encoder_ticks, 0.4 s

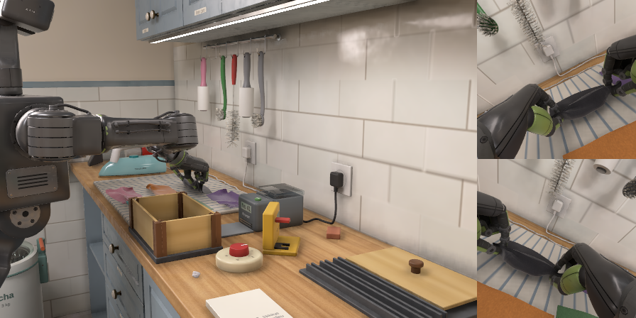R joints 87 1 -104 72 -142 67 -71, 627 83 45, 27 20 -94, 94 -27 21, 0, tips 15 39 123, 16 56 124, 7 44 65, -10 42 58, -21 41 52. L joints 59 39 -50 72 69 -49 8, 663 213 48, 12 -30 -95, -94 26 -20, 0, tips 16 -39 122, 16 -55 124, 6 -45 62, -10 -43 56, -22 -42 51. Torso joints 435. Base. Camera -303 -1184 406, 65 74 -17, 75 -66 -1
3041,2060,870,2862,436,2806,1237,0,15,39,123,16,56,124,7,44,65,-10,42,58,-21,41,52,2716,2487,1482,2868,2836,1486,2140,0,16,-39,122,16,-55,124,6,-45,62,-10,-43,56,-22,-42,51,435,0,0,2048

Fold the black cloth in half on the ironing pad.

3039,2064,882,2874,474,2813,1219,0,16,41,122,16,53,123,7,44,64,-10,43,58,-21,41,52,2720,2497,1474,2876,2851,1449,2149,0,16,-48,119,18,-47,121,6,-45,62,-11,-43,56,-21,-41,52,435,0,0,2048
